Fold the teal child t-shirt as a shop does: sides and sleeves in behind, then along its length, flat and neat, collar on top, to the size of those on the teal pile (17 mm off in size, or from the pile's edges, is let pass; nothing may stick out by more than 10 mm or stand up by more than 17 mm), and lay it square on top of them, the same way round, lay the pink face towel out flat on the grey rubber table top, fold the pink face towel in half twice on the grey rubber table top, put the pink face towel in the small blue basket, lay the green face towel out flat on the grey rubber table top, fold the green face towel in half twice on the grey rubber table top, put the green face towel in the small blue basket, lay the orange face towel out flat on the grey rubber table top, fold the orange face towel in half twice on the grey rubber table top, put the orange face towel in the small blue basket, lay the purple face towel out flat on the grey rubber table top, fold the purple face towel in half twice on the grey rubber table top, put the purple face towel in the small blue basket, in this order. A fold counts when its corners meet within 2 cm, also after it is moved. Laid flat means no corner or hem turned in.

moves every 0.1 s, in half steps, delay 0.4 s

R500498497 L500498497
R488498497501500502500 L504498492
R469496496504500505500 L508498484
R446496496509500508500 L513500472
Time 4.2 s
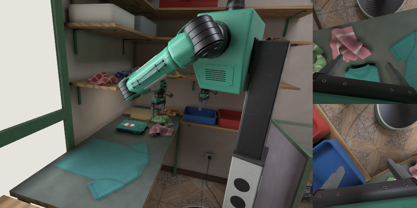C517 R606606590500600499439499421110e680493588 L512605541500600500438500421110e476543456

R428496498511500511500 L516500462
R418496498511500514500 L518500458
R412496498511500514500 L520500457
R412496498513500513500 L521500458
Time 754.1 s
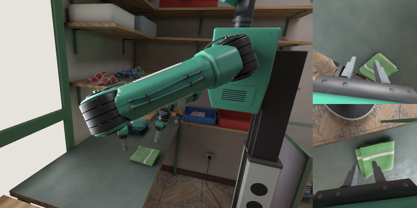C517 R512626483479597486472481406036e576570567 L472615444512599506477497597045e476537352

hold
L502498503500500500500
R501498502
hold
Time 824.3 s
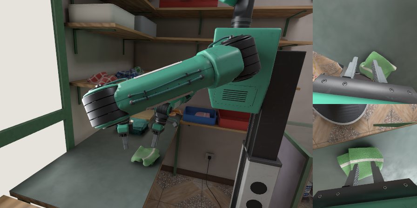C517 R509625466480596480473475407031e561571561 L473616449514599499492502600036e474536361

R521510524481502508500 L537512577475522504500
R522512521481502508500 L538514582476520506500
R519516518481500508500 L539516579475516507500
R519518515478500507500 L539520576472512507500
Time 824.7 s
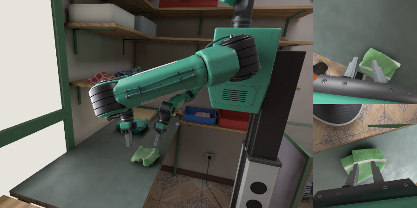C517 R512626470476592470474464410031e571570568 L476619459513597481511517598036e472536382

R518522514475500507500 L538528572471506508500e571520643
R516524511476500508500 L537532570472502509500
R513522507481500508500 L530528555479500509500
R510516503485500504500 L521520537485500507500
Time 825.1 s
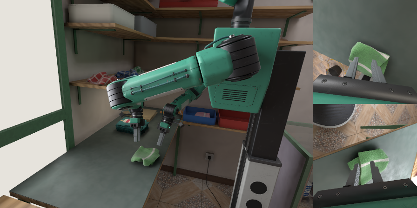C517 R516629475471586457476450417028e583568575 L484623477506592461524537590033e477540411

L508510514
L504502502
hold
hold
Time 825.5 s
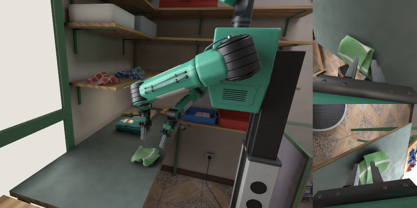C517 R519634478466575443479435427028e592565579 L492629492500582443524556579033e494545439

hold
hold
R503498498 L500498497
R502498496 L499498496
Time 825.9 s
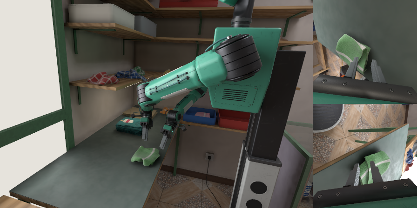C517 R520635478466573441479433429028e593565580 L493631494499580440523559578033e499546444

hold
hold
L502498496
hold
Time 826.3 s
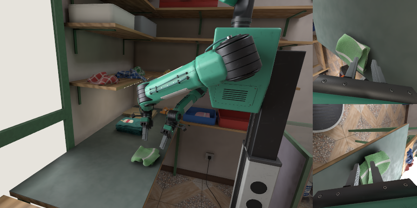C517 R520635478466573441479433429028e593565580 L493631495499580440523558578033e499546444

R502504496
R502514496
R501522494
R497526492
R496524488
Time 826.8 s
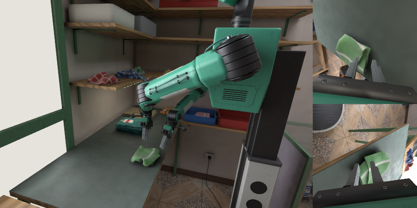C517 R520635478466573441479433429028e593565580 L492631494499580440523558578033e498546443

R496518485
R497510480
R495504474
R493502468e482514484
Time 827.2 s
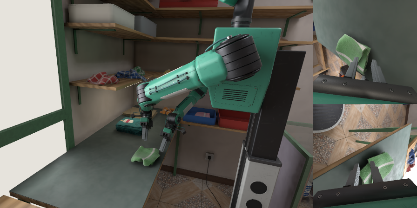C517 R519640477466573441479433429028e592567578 L492631494499580440523558578033e498546444

R493500468
R493498472
R497498480
R497498487
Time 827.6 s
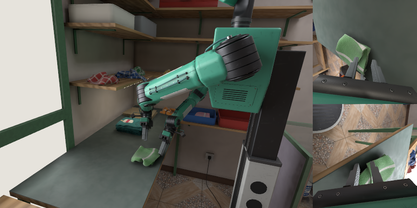C517 R518643473466573441479433429028e591570574 L492631494499580440523558578033e498546444

hold
R500498497501500502497
R502498499501500502508
hold
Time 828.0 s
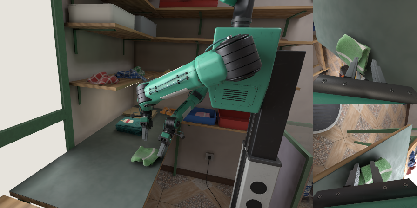C517 R517643467466573441479433429028e588573571 L492631494499580440523558578033e498546444

hold
hold
hold
R500500497500500500493
hold
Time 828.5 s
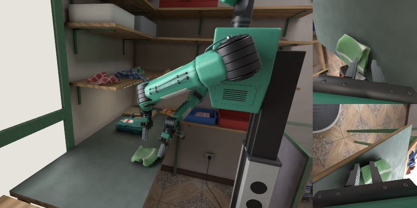C517 R516643467466573441479433429026e588574570 L492631494499580440523558578033e498546444

hold
R502498499500500500493
hold
R502498499500500500496
hold
R500498497500500500497
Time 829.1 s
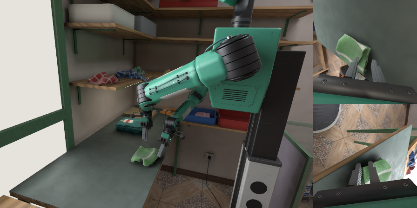C517 R516643467466573441479433429012e588574570 L492631494499580440523558578033e498546444

hold
hold
hold
hold
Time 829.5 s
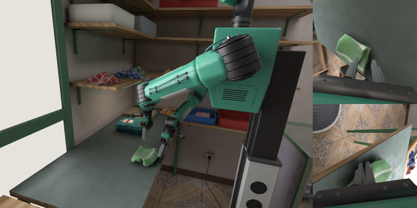C517 R516643467466573441479433429003e588574570 L492631494499580440523558578033e498546444

R503498498500500500504
hold
hold
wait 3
R503490498
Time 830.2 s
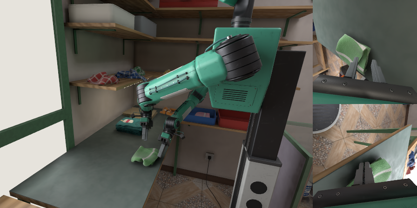C517 R517643467466573441479433429003e588574570 L492631494499580440523558578033e498546444

R503480500
R504474505
R504474512503498500500
R500480523
R496486531500500500500
R496494531
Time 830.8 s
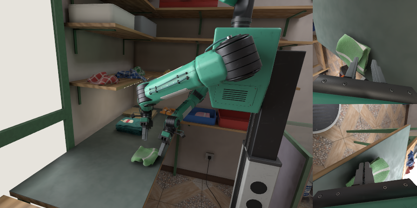C517 R517640467466573441479433429003e589573571 L492631494499580440523558578033e498546444

R496500531
R496502524
R498502517
R499502508
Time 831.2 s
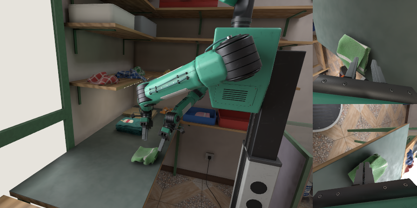C517 R516636473466574441479433428003e589569575 L492631494499580440523558578033e498546444

R500500500
hold
hold
hold
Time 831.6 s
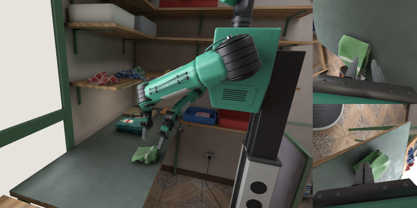C517 R516637478466574441479433428003e589565579 L492631494499580440523558578033e498546444

hold
hold
R500498497
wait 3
R504502505
R506504511500500500513
R506502511
R505498509500500500515
R507498515
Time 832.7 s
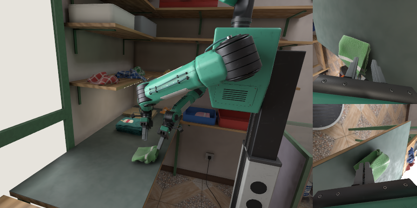C517 R515637478466574441479433428003e589565579 L492631494499580440523558578033e498546444

R507498522500500500506
R504500525
R503500523500500500503e494476518
R504502518e493482513
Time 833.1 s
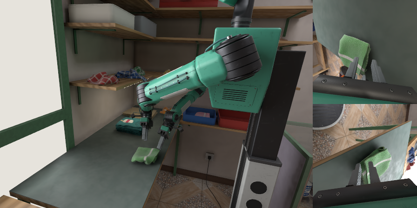C517 R516638481466573441479433429019e590564580 L492631494499580440523558578033e498546444

R503504510
R501502504
hold
hold
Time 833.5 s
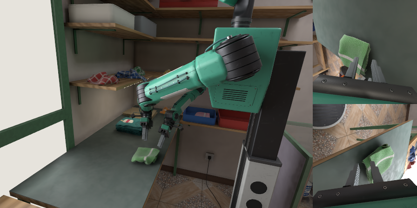C517 R517638486466573441479433429028e591560583 L492631494499580440523558578033e498546444

hold
R502504493500500500507 L495498494506500498500
R501508489500500500518 L487500490512500496505
R499508483 L479502483519500495500
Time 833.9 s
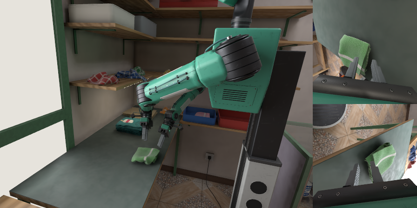C517 R517639488466573441479433429028e591559584 L492631494499580440523558578033e498546443

R497506477 L477504480525500493500
R495504471 L477506480528498491500
R493500465 L478508479528498491500e460496435
R492498463 L484510479525500493500
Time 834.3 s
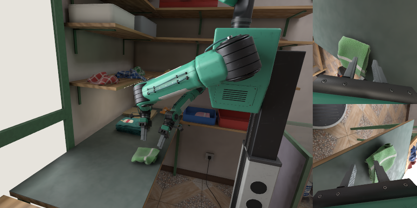C517 R517640487466573441479433429046e590560584 L490631493500584445524553581038e495546440

R491498462502500499493 L490512480524500494500
R493498465 L495514484521500494500
R493494472500502500500 L496512488516500495500
R496494482498502501493 L499508493510500497500
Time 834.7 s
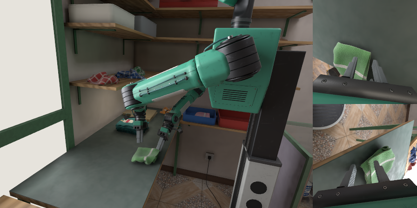C517 R516641482466573441479433429046e589564580 L486633490505592461526536589038e485545426

R500494490500500500500
R500496497500498500493
hold
R502498499500500500493 L500500497
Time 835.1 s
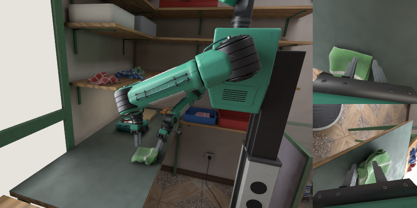C517 R513641474466574441478433429033e587569576 L484636486509597477528520594038e481546415

hold
R502498496500500500493
hold
R502498499501500502496
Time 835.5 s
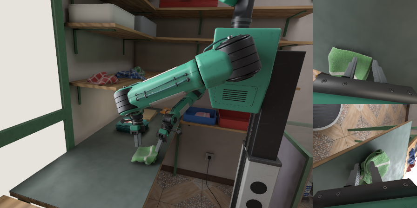C517 R513640474467573441479433429019e586569575 L484636486509597477528519594038e481546413

hold
R502498499500500500497
hold
hold
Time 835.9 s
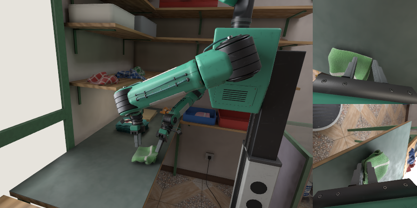C517 R513640474467573441479433429009e586569575 L484636486509597477528519594038e481547413

hold
R500500497500500500497
R500500497500500500512
R503500500
R504500505503500500500
R506494508503500500495
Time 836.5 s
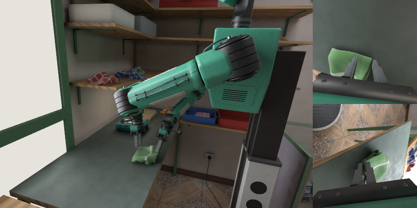C517 R513640474467573441479433429008e586569575 L484636486510597477528519594038e481547413

R506486508
R501486502500500500493
R498490494500500500494
R499494493
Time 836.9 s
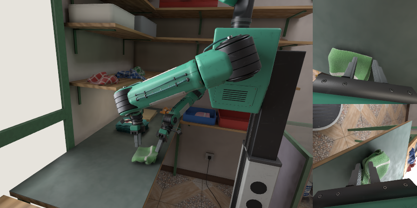C517 R513640474467573441479433429020e587568576 L484636486509597477528519594038e481547413

R501496494500500500497
hold
hold
hold
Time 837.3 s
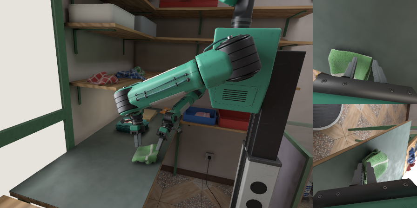C517 R514638475467574441479434428009e587567577 L484636486509597477528519594038e481547413

R502498499501500502497
hold
hold
hold
R502502499500500500505 L502488496502500499500
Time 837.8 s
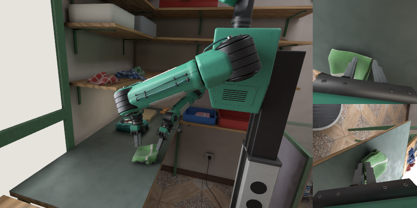C517 R514638475467574441479433428007e587568576 L484636486509597477528519594038e481547413

R503504500498500501517 L502478493
R504504505 L500470487504500499500
R507506509 L498466484506500498503
R510506513499500498500 L497468480508500497500
R509506515 L498472474508500497500
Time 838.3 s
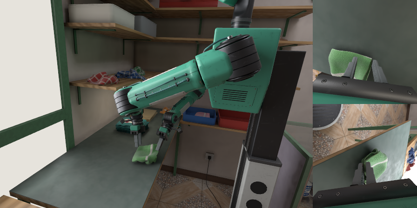C517 R514638475466574442479434428013e588568576 L484636486510597478528519594038e481546413

R511504517 L495474468507500499500
R514500517500500500503 L494476466507498499500
R515498516 L491480466504496499500e488486459
R512500516 L490484465503492498503e491488462
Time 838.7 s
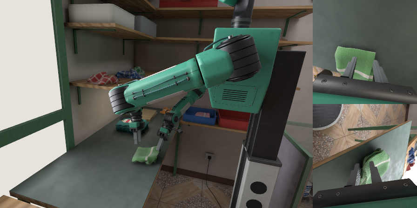C517 R515640477466573441479433429024e589566578 L484629483511598482528515595041e477543406

R514500515 L490484465503490498500e492490461
R513498513 L489486466504492499500
R512498509 L491490472503494500500
R509498505 L496494478502496499500
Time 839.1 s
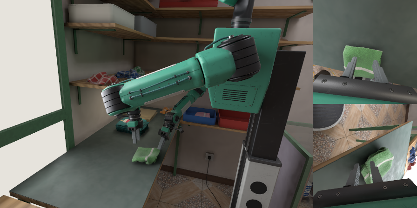C517 R517640482466573441479433429027e591564580 L482624476512598486527510596041e474540396

L499496488
hold
L502498499
hold
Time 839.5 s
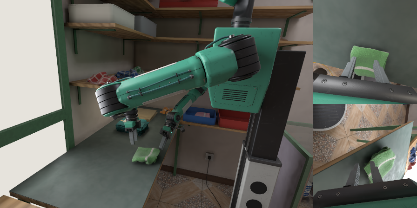C517 R520640485466573441479433429027e593561582 L480622470514599490521507598044e473539387

R502498499 L499498493500498500500
L493494475501492502500
L484490454503484500500
L477486432507476499500
L476482420508470501500
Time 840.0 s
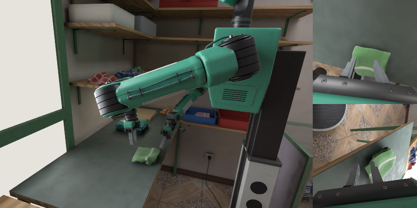C517 R520640485466573440479433429027e593561583 L479621469514598490520507598044e473538386

L477482424508468501500
L482484441508468501500e511484420
L488484451510470503500
L492484458511470504500
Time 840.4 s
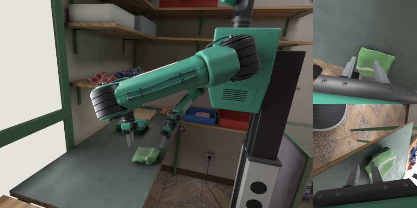C517 R520640486466573440479433429027e593561583 L476620460515599494509504599044e473537374

L495484461511470504500
L497484464511468504500
L501484466511468504500
L504484469511470504500
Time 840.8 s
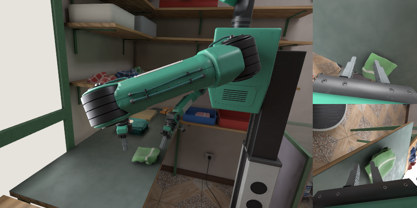C517 R520640485466573441479433429027e593561583 L472616446514599505485497599044e475534356

L503486472511470504500
L503488472511470504500
L506490472511470504500
L506492472511470504500
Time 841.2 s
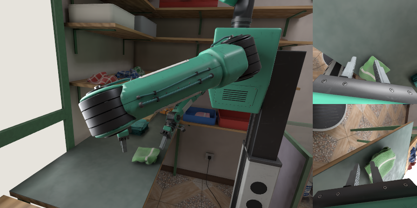C517 R520640485466573441479433429027e593561583 L471613439509599515465489593044e481533341

L505494474514470505500
L503496475516472505500
L504496476520476502500
L506496475522478503500
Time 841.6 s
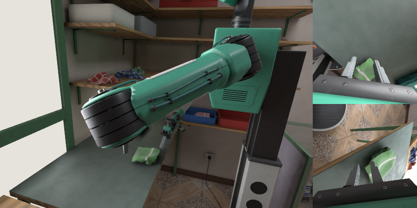C517 R520640485466573441479433429027e593561583 L471610432500597525443479579044e487532330

L506496475525478503500
L506496478525478503500
L506496478524478502500
L506496478524478502500
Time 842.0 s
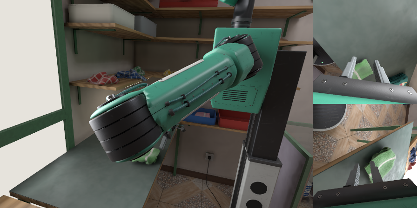C517 R520640485466573441479433429027e593561583 L472610427492594534430470565044e495532320

L506496478524478502500
L507496477524478502500
L508494478525476503500
L510494480524476504500
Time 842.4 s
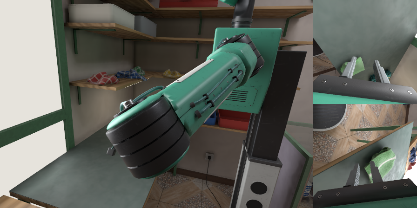C517 R520640485466573441479433429027e593561583 L473609421482585550420458543044e505530310

L510496480522478503500
L508496478524478502500
L508496478524478502500e545510480
L510496480525478503500e548514483
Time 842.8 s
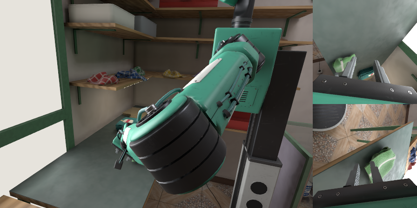C517 R520640485466573441479433429027e593561583 L474608417471574561415451519044e514529303

L511494481525476503500e553520484
L512496483524478502500e559528487
L510496487518482501500e555530490
L509496488511488501500
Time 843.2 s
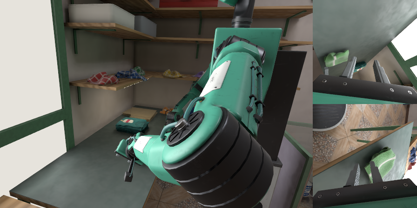C517 R520640485466573441479433429027e593561583 L475608412460564566415448499044e525530297

L505498494507492502500
hold
hold
hold
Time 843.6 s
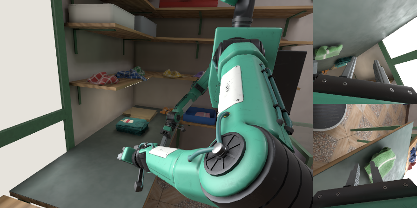C517 R520640485466573441479433429027e593561583 L477607408448550569418450474044e536535295

hold
hold
hold
hold
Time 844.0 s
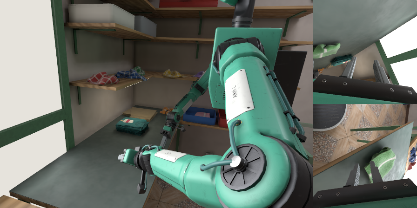C517 R520640485466573441479433429027e593561583 L477606408445547569419450470044e540538294

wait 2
Re521518488
Re544534478 L503498500
R504500499e548538473
Re545538470
Re547538466
Re546538462
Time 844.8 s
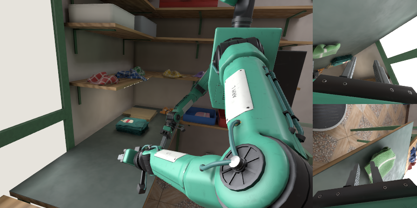C517 R520640485467573441478433429027e595562582 L477607408445547569419450470044e540538294

Re547540456
Re546540452
Re545540447
R503500498e545540440
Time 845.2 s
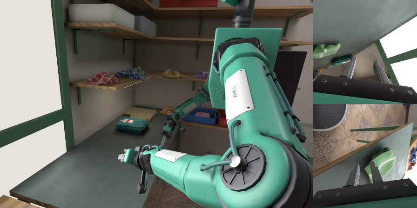C517 R520640485466573441479433429027e606570576 L477606408445547569419450470044e540538294

Re541540435
Re527528453
hold
hold
